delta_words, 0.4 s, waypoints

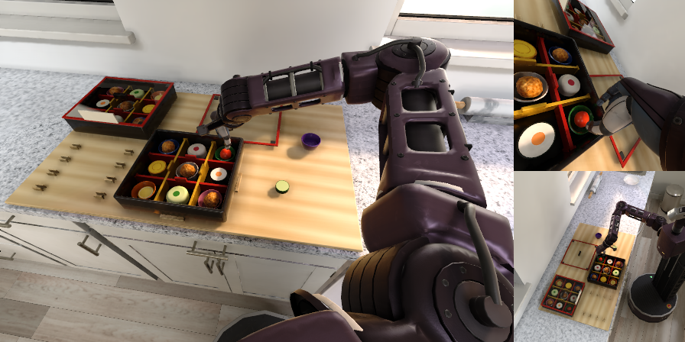R -89 420 435, 0 100 0, -47 0 88, 20, tips 12 16 105, 12 62 105, 5 36 61, -9 34 54, -18 32 48. Base. Camera 1421, 0 79 62, 100 0 0

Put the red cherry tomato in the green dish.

R up 29 tipaway 0 open 1t500500500i500501500m500500501r500500501l500500501 B500500500
